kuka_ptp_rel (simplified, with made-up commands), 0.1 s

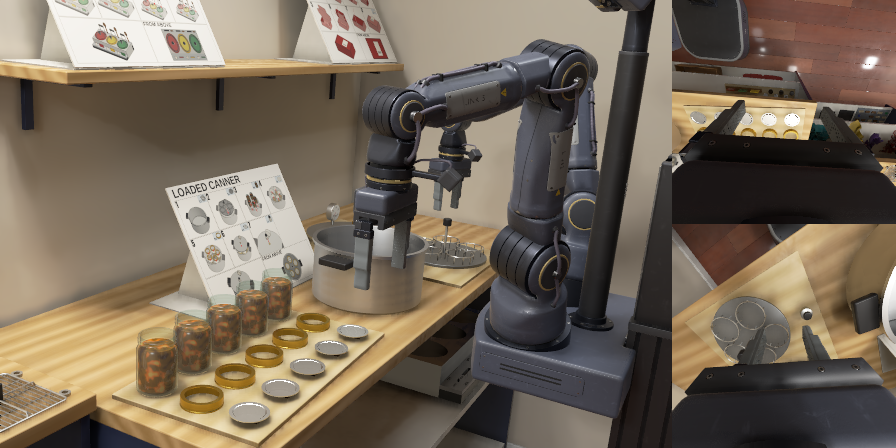R joints -22 14 -34 103 -13 62 17, 411 -310 186, 0 0 -100, 39 92 0, 52. L joints 60 -5 -3 88 -9 79 -64, 182 567 282, 0 0 -100, 0 100 0, 110. Torso joints 537. Base. Camera -241 1505 613, 46 -85 -25, -87 -49 7

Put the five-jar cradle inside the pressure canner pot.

R: PTP_REL {A1 3.45, A2 2.13, A3 -0.78, A4 -2.54, A5 2.18, A6 -0.47, A7 -3.49}
